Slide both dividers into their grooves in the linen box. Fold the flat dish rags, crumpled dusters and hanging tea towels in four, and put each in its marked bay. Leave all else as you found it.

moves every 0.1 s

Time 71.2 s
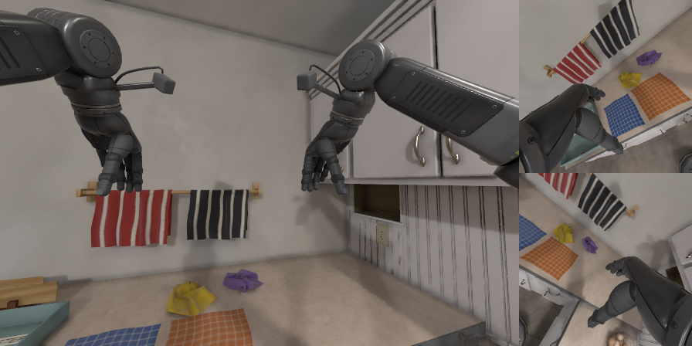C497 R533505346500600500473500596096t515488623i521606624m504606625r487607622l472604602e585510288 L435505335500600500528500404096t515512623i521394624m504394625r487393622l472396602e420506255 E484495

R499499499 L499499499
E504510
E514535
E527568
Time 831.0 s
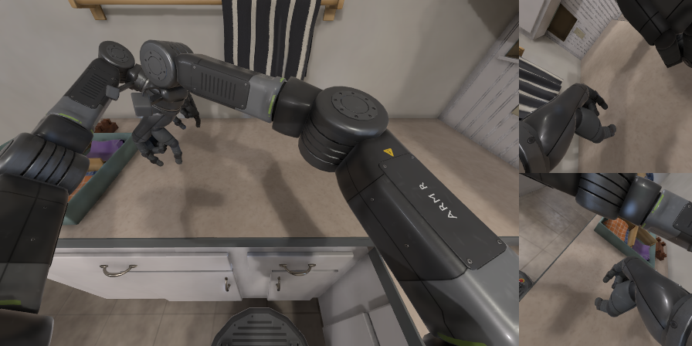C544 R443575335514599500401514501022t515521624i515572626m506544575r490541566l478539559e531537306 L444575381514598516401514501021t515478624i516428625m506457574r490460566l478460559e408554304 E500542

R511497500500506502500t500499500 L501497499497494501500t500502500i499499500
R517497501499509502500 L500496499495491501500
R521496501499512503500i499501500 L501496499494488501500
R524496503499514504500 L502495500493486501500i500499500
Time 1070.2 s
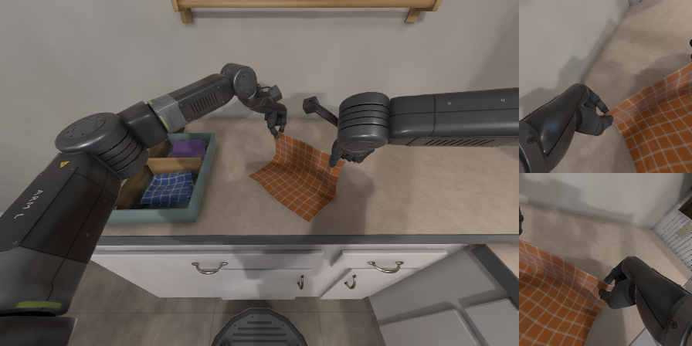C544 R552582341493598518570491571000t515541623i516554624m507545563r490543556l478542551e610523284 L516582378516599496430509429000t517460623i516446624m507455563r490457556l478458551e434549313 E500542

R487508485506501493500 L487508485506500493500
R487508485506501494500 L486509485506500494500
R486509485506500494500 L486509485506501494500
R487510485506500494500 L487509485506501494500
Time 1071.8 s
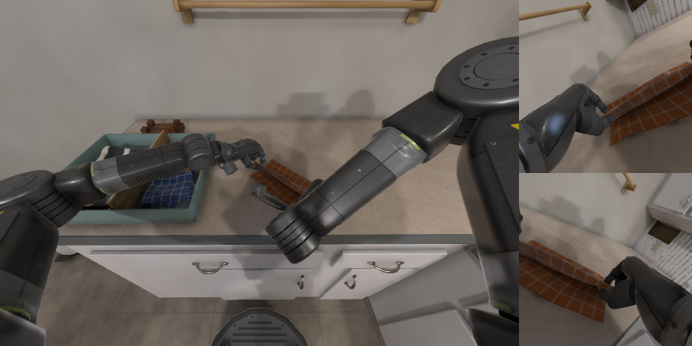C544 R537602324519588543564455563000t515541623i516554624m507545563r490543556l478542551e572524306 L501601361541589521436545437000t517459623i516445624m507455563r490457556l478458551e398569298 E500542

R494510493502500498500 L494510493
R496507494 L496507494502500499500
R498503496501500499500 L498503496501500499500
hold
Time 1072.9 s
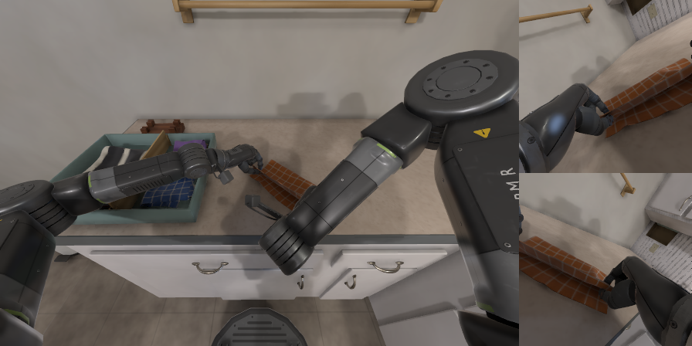C544 R536604322521587545562453562000t515541623i516554624m507545563r490543556l478542551e566528308 L500604359543587522437547438000t517459623i516445624m507455563r490457556l478458551e395573296 E500542

R502499499
hold
hold
hold
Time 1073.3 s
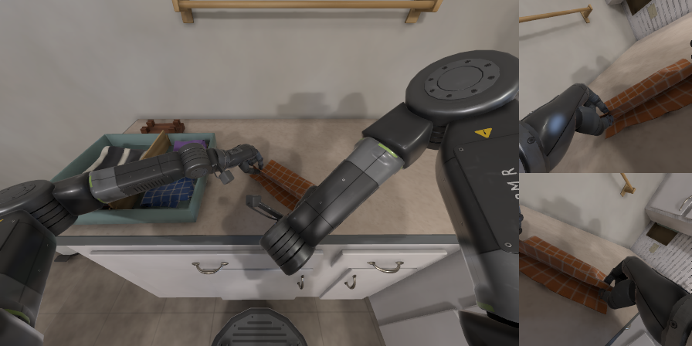C544 R536604322521587545562453562000t515541623i516554624m507545563r490543556l478542551e566528308 L500604359543587522437547438000t517459623i516445624m507455563r490457556l478458551e395573296 E500542

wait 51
R502500500500500501500 L502500500500500501500
R503501501499500502500 L502501501499500502500
R504502502 L503502502
R504501502498500502500 L503501502498500502500
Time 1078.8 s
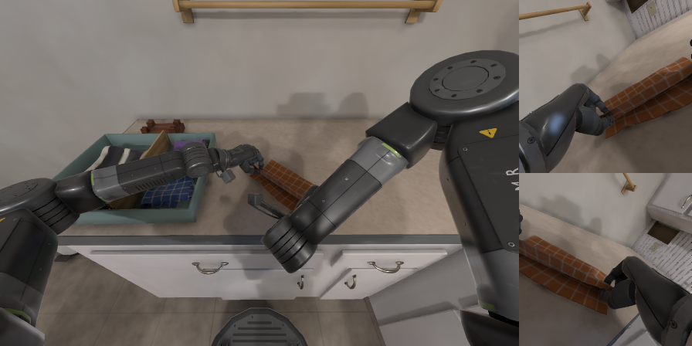C544 R537605323519588544563455563000t515541623i516554624m507545563r490543556l478542551e568528308 L500605360542588521437545437000t517459623i516445624m507455563r490457556l478458551e396572296 E500542

R503501502498500502500 L503501502498500502500
R503500502498500502500 L503500502499500502500
R502500501
R502500500500500501500 L501500499500500501500
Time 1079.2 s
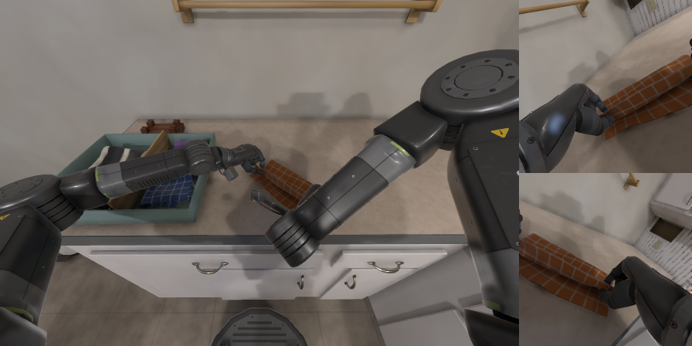C544 R538606324517589542564458564000t515541623i516554624m507545563r490543556l478542551e571527307 L501606361540589520436543437000t517459623i516445624m507455563r490457556l478458551e398571298 E500542

hold
R500499499
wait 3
Rt502516494i503485493 Lt500485494i503515494
Ri503484493 Lt500484493i503516493
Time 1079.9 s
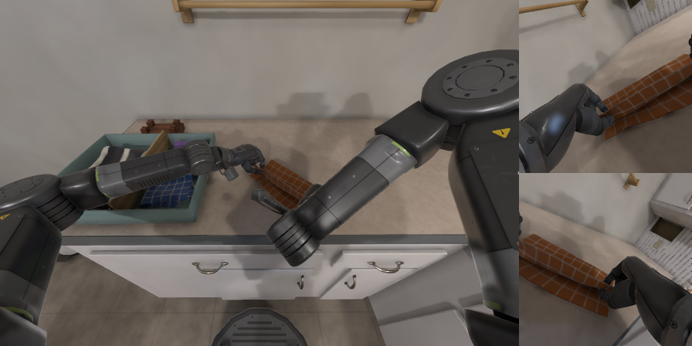C544 R537606324517589542564458564000t515541623i517554624m507545563r490543556l478542551e571527307 L501606361540590520435542436000t518459623i517445624m507455563r490457556l478458551e398571298 E500542

Rt502515494i503485493m500500501 L501499500t499487495i502513495
Rt501508497i501492497m500498503r500500503l501498502 Lt499490496i501510496
Rt500496500i499502500m500500506r500498508l501498506 Lt499491497i502509497m500500501
Rt499492501i498506501m500497509r500498506l501498507 Lt499497499i501504499m500500502r500501504l501502502
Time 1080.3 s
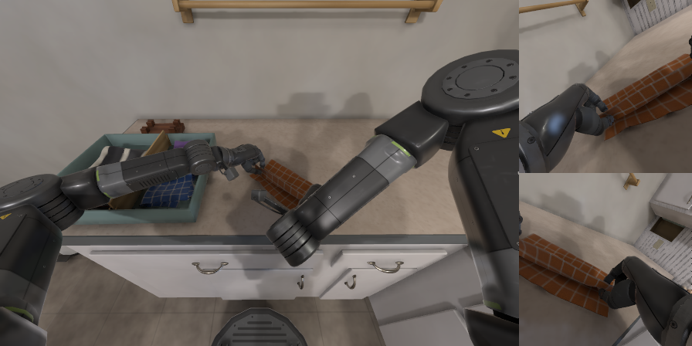C544 R537606324517589542564458564000t515540623i517555624m507544567r490541561l479540555e571527307 L501606361540590520435542436000t518460623i517445624m507455563r490457556l478458551e398571298 E500542

Rt500489502i498509501m500500505 Lt498506501i499495501m500501507l501503504
Rr500500502l500499504 L501498499t497510501i498492501m500503508r500502508l501502507
R501498499500500499500t500494501i499506501m500500502r500500502l500500502 Lt497510501i498491501m500501509l500501506
Rt500496500m500500502r500500502l500500501 L501497499500499500500t499509501i499492501r500501505
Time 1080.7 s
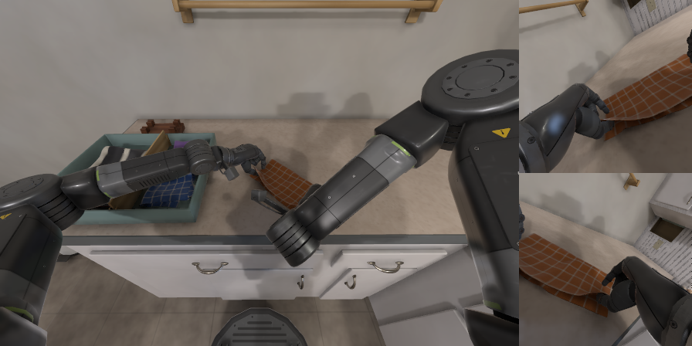C544 R538606324518589542564457564009t515530625i515564626m507543572r490541564l479539559e571527307 L501606361539590520436542436006t515469624i515438625m507457572r490460564l479461558e398571298 E500542

R500498499t500497500i500503500r500500502 Lt500504500i500496500
R500498499t500496500i500504500m499501502 Lt500505500i500495500l500500501
R499496497499500501500t500498500i500503500 L498497497499500501500t500503500i500497500r500500501
R496493494498499503500t500495500i500505500 L495493494498500502500t500505500i499495500
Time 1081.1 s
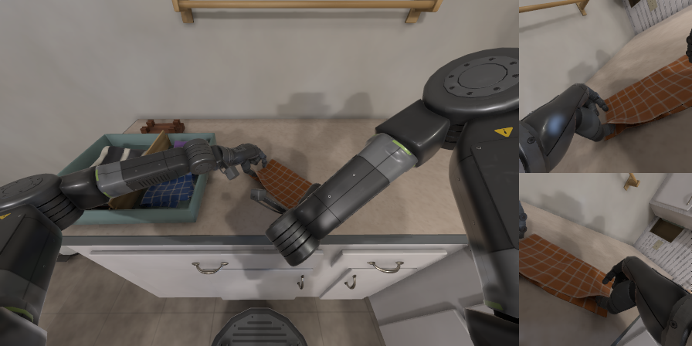C544 R537605324517590541564458564015t515526625i515568626m506544574r490541566l479539559e571527307 L501605360539590519436541435014t515474624i515433625m507457574r490460566l478461560e398571298 E500542

R495490492496499505500t500497500i500503500 L492489492496499504500
R495487492494499506500t500496500i500504500 L491486491494499506500t500504500i500496500
R497484493493498507500 L493484491493498507500i500497500
R499482496492497508500t500498500 L494482493492497508500
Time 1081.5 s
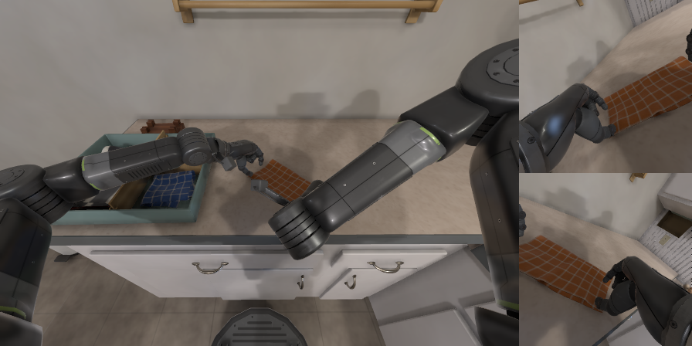C544 R535601321510593535566467568020t515523624i516571626m506544574r490541566l479539559e576524304 L498601358533593514435533432020t515478624i515429625m507457574r490460566l478461560e397565298 E500542

R501482498492496508500 L496482494492497508500
R502483500492496507500e531488482 L498481496492496507500
R504484502493495506500 L499482496493495506500
R505483504494494505500 L498483497493494506500
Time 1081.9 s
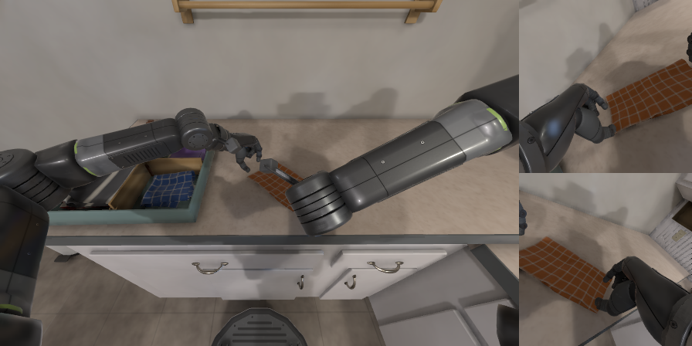C544 R535594321499597525564482575021t515522624i516572626m506544574r490541566l479539559e588519298 L495594356523597505437518425021t515478624i515428625m507457574r490460566l478461560e399558300 E500542

R507483506494493505500 L498484497493493505500e508480505
R509483508494492505500 L499483497494493505500
R511484509494492504500 L499484497495492505500
R511485510495492504500 L500485498496492504500
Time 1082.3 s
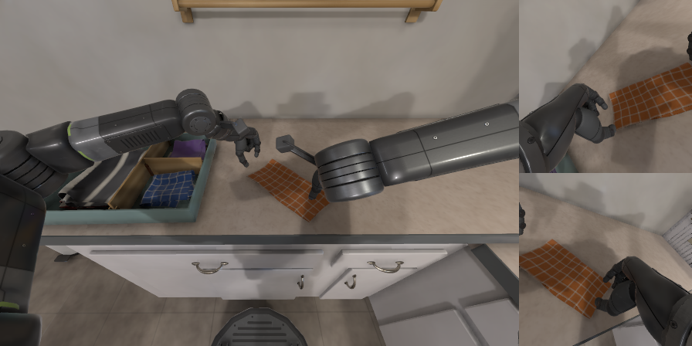C544 R538588324491598516556492582021t515522624i516572626m506544574r490541566l479539559e602520289 L494588355516599499444508418021t515478624i515428625m507457574r490460566l478461560e401551301 E500542

R510487510497492503500 L500487499496492503500
R509490509498493502500 L499490499497493502500
R506493506499495501500 L499492499498495501500
R503496502
